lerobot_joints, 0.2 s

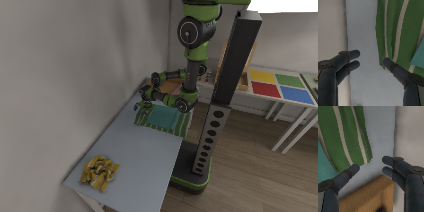R joints -25 -5 88 1 -86 25, 464 -78 903, 59 0 -81, 81 0 59, 42, tips 0 -30 146, 12 29 147, -12 29 147. L joints -20 -6 89 1 -87 20, 464 106 902, 59 0 -81, -81 0 -59, 42, tips 0 30 146, 12 -29 147, -12 -29 147. Torso joints 840. Base. Camera -18 900 1760, 27 -70 -66, -93 -36 0
{"right_j1.pos": -25.0, "right_j2.pos": -5.0, "right_j3.pos": 87.8, "right_j4.pos": 1.4, "right_j5.pos": -86.2, "right_j6.pos": 24.8, "right_grip.pos": 33, "right_thumb_x.pos": 0.0, "right_thumb_y.pos": -30.2, "right_thumb_z.pos": 145.6, "right_index_x.pos": 11.5, "right_index_y.pos": 29.0, "right_index_z.pos": 146.5, "right_middle_x.pos": -11.5, "right_middle_y.pos": 29.1, "right_middle_z.pos": 146.6, "left_j1.pos": -20.4, "left_j2.pos": -6.4, "left_j3.pos": 89.0, "left_j4.pos": 1.4, "left_j5.pos": -86.5, "left_j6.pos": 20.1, "left_grip.pos": 33, "left_thumb_x.pos": 0.0, "left_thumb_y.pos": 30.5, "left_thumb_z.pos": 145.6, "left_index_x.pos": 11.5, "left_index_y.pos": -28.8, "left_index_z.pos": 146.7, "left_middle_x.pos": -11.5, "left_middle_y.pos": -28.9, "left_middle_z.pos": 146.6, "t1.pos": 840.2, "forward.pos": 0.0, "left.pos": 0.0, "turn_left.pos": 0.0}

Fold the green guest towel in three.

{"right_j1.pos": -24.7, "right_j2.pos": -4.5, "right_j3.pos": 87.2, "right_j4.pos": 1.4, "right_j5.pos": -86.6, "right_j6.pos": 24.2, "right_grip.pos": 32, "right_thumb_x.pos": 0.0, "right_thumb_y.pos": -28.7, "right_thumb_z.pos": 145.6, "right_index_x.pos": 11.5, "right_index_y.pos": 27.5, "right_index_z.pos": 146.5, "right_middle_x.pos": -11.5, "right_middle_y.pos": 27.6, "right_middle_z.pos": 146.5, "left_j1.pos": -20.1, "left_j2.pos": -6.1, "left_j3.pos": 88.7, "left_j4.pos": 1.7, "left_j5.pos": -86.9, "left_j6.pos": 20.0, "left_grip.pos": 32, "left_thumb_x.pos": 0.0, "left_thumb_y.pos": 28.9, "left_thumb_z.pos": 145.6, "left_index_x.pos": 11.5, "left_index_y.pos": -27.4, "left_index_z.pos": 146.8, "left_middle_x.pos": -11.5, "left_middle_y.pos": -27.3, "left_middle_z.pos": 146.6, "t1.pos": 840.1, "forward.pos": 0.1, "left.pos": 0.1, "turn_left.pos": 0.0}
